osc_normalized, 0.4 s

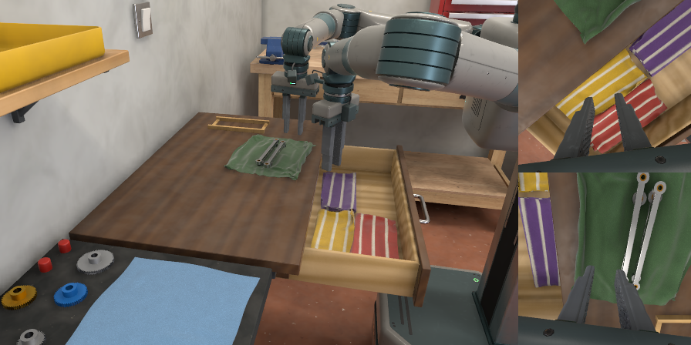R 609 10 888, 1 -11 -99, 99 -13 3, 31. L 483 220 886, 0 -2 -100, -51 -86 2, 30. Base. Camera 461 1190 1333, 19 -88 -45, -98 -21 1

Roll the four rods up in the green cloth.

[-0.105, -0.138, -0.032, 0.088, -0.022, 0.009, 0.52, 0.157, -0.049, 0.004, -0.013, -0.035, -0.424, 0.52, 0.000, 0.000, 0.000]
